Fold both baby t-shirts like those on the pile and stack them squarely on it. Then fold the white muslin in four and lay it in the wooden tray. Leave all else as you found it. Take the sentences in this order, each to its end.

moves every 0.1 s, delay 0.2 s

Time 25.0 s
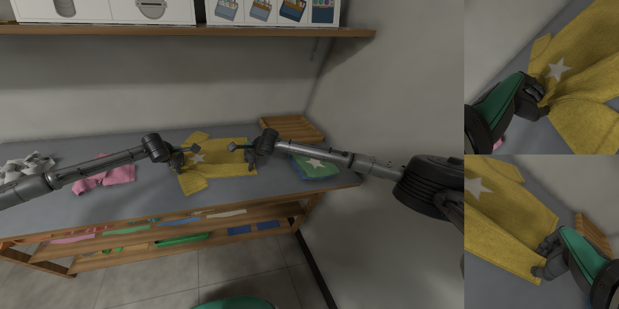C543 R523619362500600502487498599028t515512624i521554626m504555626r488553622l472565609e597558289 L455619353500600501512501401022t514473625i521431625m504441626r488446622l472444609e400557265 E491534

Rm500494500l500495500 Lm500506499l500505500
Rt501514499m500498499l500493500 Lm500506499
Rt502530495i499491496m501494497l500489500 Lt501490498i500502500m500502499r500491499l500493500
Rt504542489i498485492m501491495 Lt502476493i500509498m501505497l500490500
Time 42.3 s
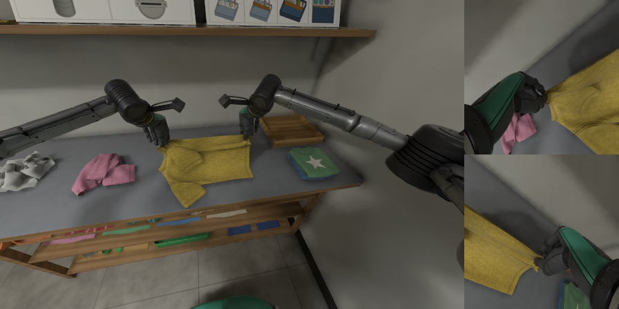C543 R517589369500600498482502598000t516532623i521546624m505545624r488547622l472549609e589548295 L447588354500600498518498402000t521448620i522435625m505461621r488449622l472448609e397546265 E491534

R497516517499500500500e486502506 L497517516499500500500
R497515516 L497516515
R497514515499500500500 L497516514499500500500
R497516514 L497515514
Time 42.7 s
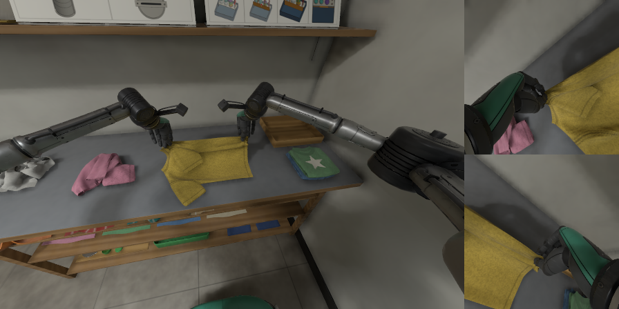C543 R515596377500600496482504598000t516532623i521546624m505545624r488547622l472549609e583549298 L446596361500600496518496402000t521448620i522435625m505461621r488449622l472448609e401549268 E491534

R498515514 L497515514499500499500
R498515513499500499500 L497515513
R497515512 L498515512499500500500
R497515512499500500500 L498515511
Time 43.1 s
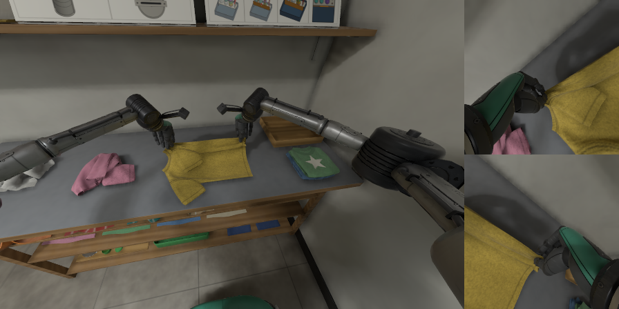C543 R514603383501600494482506598000t516532623i521546624m505545624r488547622l472549609e576552299 L445603367501600494517493402000t521448620i522435625m505461621r488449622l472448609e406551272 E491534

R498514512 L498514511499499500500
R498513512499501500500 L498514511
R498513511 L498513510499500500500
R498512509499500500500 L498512508
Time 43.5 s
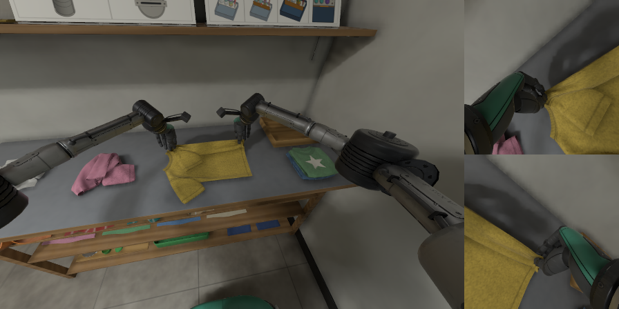C543 R513609388501600492482508598000t516532623i521546624m505545624r488547622l472549609e568554301 L444609372501600492518491402000t521448620i522435625m505461621r488449622l472448609e412554275 E491534

R499510507 L498509506
R500507504500500499500 L499507505500500500500
R500504502 L499504503
R500502501 L500502501
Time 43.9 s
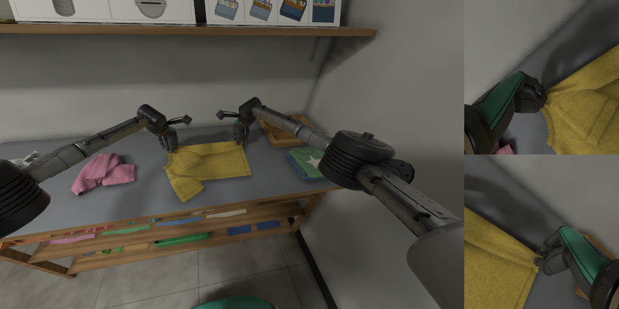C543 R513614392501599490483510598000t516532623i521546624m505545624r488547622l472549609e561555301 L443614376501600491518490402000t521448620i522435625m505461621r488449622l472448609e416555277 E491534

L500500500500500500500
hold
hold
hold
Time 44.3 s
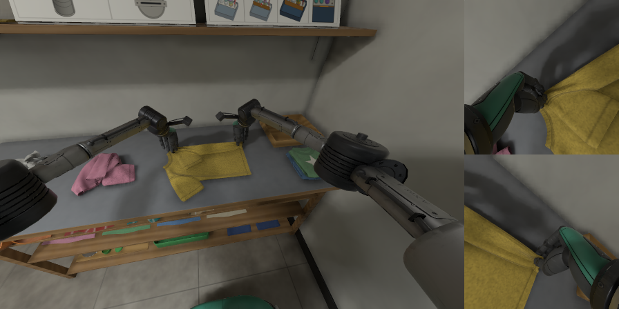C543 R513615392502600490483510598000t516532623i521546624m505545624r488547622l472549609e561555301 L443615376501600490518490402000t521448620i522435625m505461621r488449622l472448609e417555277 E491534

Rt503530487i498485492m500495496r500501500l500502500 Lt498482489i498518494m500498500r500499500l500499500
Rt501516495i500501499m499506500r499510501l499509501 L499500500t496499498i499509497m499486504r499491501l499492501
R501500501t499497501i500518502m500518502r499523502l499520501 L499500501t495521503i499498499m500474505r500486500l500483501e500496501
Rt499489502i500522502m500522502r499522500l500521500 Lt495530505i500494500m499471505r500484500l501480500
Rt499484501i499520500m501518500r501516499l501514499 Lt496532504i500491500m499480501
Rt499489501i500514500m500513500l501507499 Lt498517502i500492501m499485500r500491500
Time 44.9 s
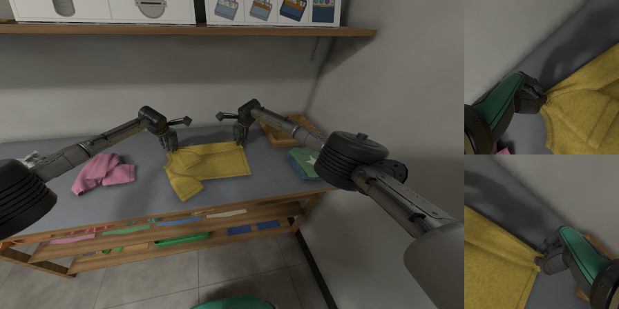C543 R513616392502600490483510598006t516534623i521555625m503555625r487562624l471561611e560555301 L443615377501600490518490402001t518456621i521436624m505445624r487439622l471436610e417554277 E491534

Rt500496500i500506499l501505499 L499499500t499506500m499490500
L499500500501500500500t500499500m499492500
R500499500501499501500t500501500 Li500501500m500500501
Li500502500m500503500
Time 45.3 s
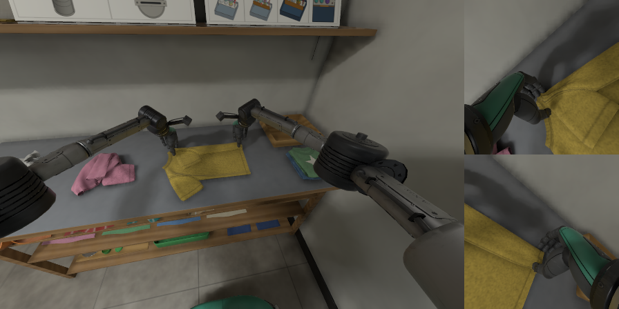C543 R513615392502600490483510598036t515521625i521572625m504572625r488572622l472573609e560555301 L443615377501600490518490402039t515480624i521426626m504425625r487428622l473426609e417554277 E491534

R501500500 L500499500
L499499500
Li500501500
hold
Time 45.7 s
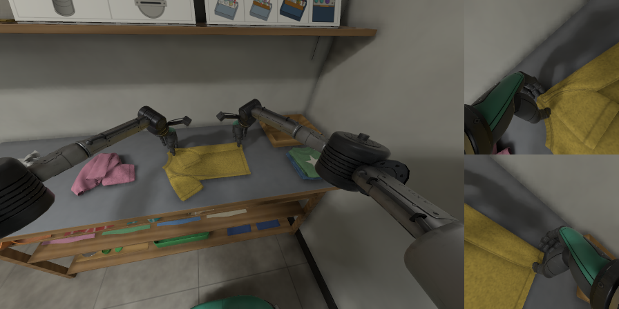C543 R513615392501600491482509598036t515521625i521572625m504572625r488572622l473575609e561555301 L443615377501600491518491402036t515478624i521427626m504427625r487428622l473426609e417554277 E491534

hold
R500497500 L500498500
R501495500501500500500 L500495499501500500500
R501492499 L500492499502500500500
R501490498502501500500 L499490499
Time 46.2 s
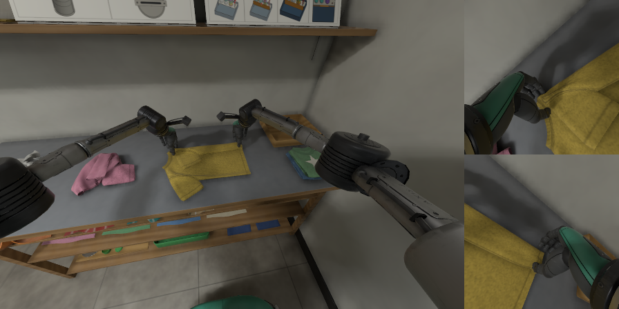C543 R513615393501600491482509598036t515521625i521572625m504572625r488572622l473575609e562555301 L442615377501600491518491402036t515478624i521428626m504427625r487428622l473426609e416554277 E491534

R501487499 L499487499502500500500
R501486498502500500500 L499486498502500500500
R501485498502500500500e511492500 L500486497502500500500
R502486497502500500500 L500486497502500501500
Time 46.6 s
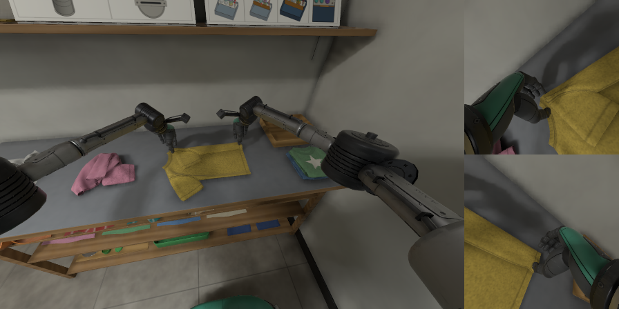C543 R513610392501600494483506598036t515521625i521572625m504572625r488572622l473575609e566554301 L442610377501600494518494402036t515478624i521428626m504427625r487428622l473426609e413553276 E491534

R503486496 L501486496
R502486493501500500500 L502485493501500500500
R504484487502500500500 L504484486502500500500
R505484480 L507484479
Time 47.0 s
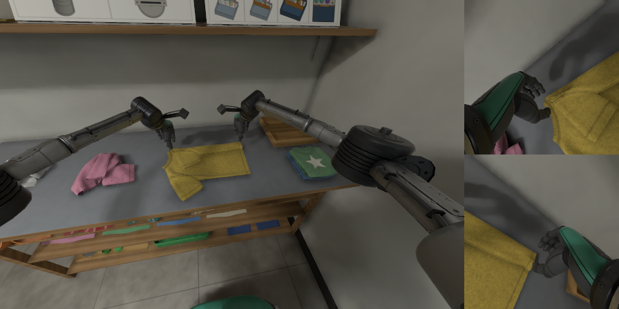C543 R514604391501600497483504598036t515521625i521572625m504572625r488572622l473575609e571551301 L442604375500600497518497402036t515478624i521428626m504427625r487428622l473426609e410551274 E491534

R507484473501500501500 L509484473501500500500
R508485469 L511485469501500500500e480493485
R508487468500500500500 L512487466
R507489468500500500500 L512489465500500500500
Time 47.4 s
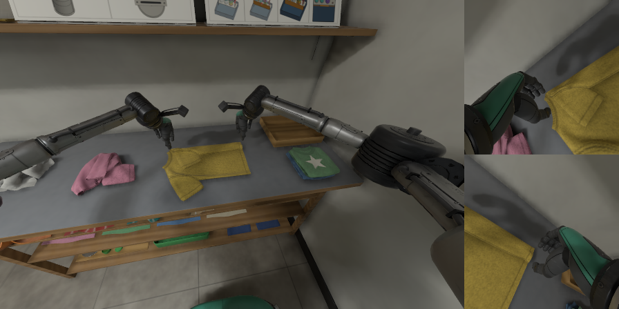C543 R517598382500600500483500599036t515521625i521572625m504572625r488572622l473575609e584550297 L445598366500600499518499402036t515478624i521428626m504427625r487428622l473426609e401549268 E491534

R506493470 L511493468
R505497473e518496491 L510497470
R505499476 L510499473
R504500478 L510500474
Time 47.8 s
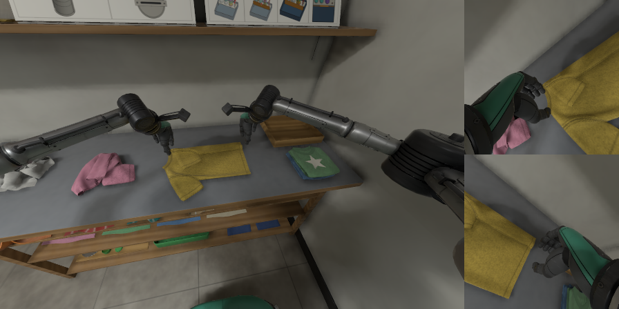C543 R519593369500600501483499599036t515521625i521572625m504572625r488572622l473575609e593549293 L450594351500600501518501402036t515478624i521428626m504427625r487428622l473426609e395548263 E491534

R504501479 L509501475
R503500479 L509500476
R503501480 L509500476e495499494
R503501481 L510501476e495498494
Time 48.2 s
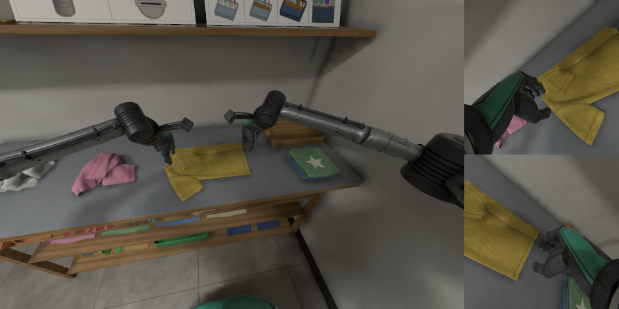C543 R521594359500600500483500599036t515521625i521572625m504572625r488572622l473575609e599549290 L454594340500600500518500402036t515478624i521428626m504427625r487428622l473426609e392549259 E491534

R503502483 L508502479e496499495
R502501487 L507502484
R501502491 L505502488
R501501494 L503501492
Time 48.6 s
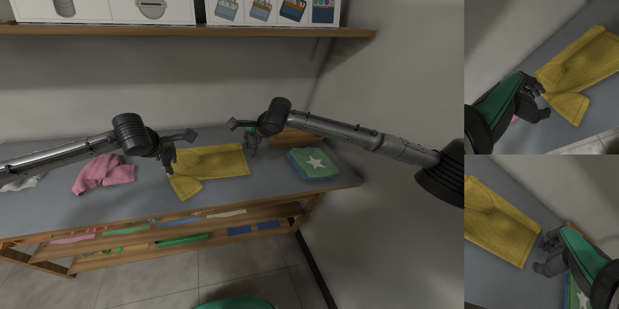C543 R522595352500600500483500599036t515521625i521572625m504572625r488572622l473575609e603549287 L458595331500600500518500402036t515478624i521428626m504427625r487428622l473426609e391548257 E491534

R500501496 L501501496
hold
hold
hold
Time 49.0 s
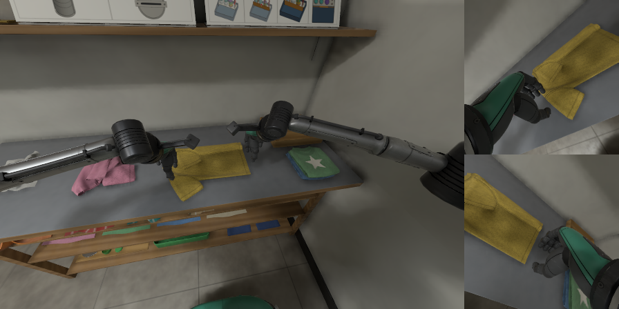C543 R522595349500600500483500599036t515521625i521572625m504572625r488572622l473575609e603549286 L459595328500600500518500402036t515478624i521428626m504427625r487428622l473426609e390549256 E491534

R500503500 L503503498
R499508499501500500500 L506507495501501500500
R498513498 L508513492
R497516498501499500500 L510516491501500501500
R497520498 L512520490501500501500
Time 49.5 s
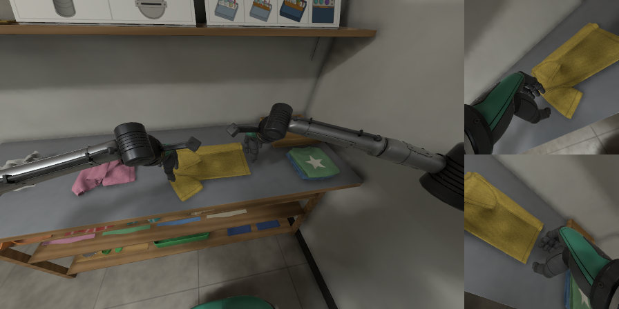C543 R522598349500600500483500599036t515521625i521572625m504572625r488572622l473575609e603551286 L460597326500600501517501401036t515478624i521428626m504427625r487428622l473426609e391550256 E491534

R498523497 L512522491502500500500
R499522498501500501500 L510523492
R498520499e499505499 L507521494e504507502
R499519499 L504520496500500501500
